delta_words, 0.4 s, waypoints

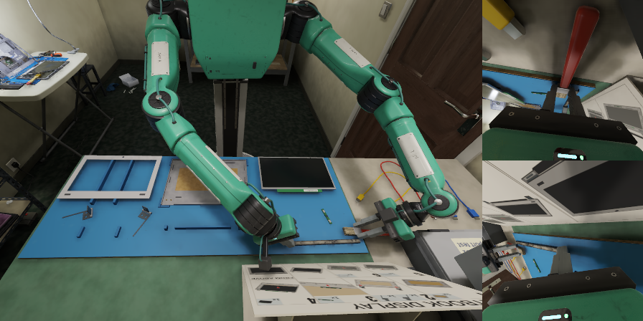R 170 615 259, 58 81 2, -81 59 -3, 0. L 395 613 301, -66 75 0, 0 1 -100, 24. Base. Camera 640, 3 72 69, 100 -5 0

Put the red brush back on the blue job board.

R right 3 down 5 tipright 1 open 1 L left 1 up 5 near 1 tipaway 0 close 24 B500500500
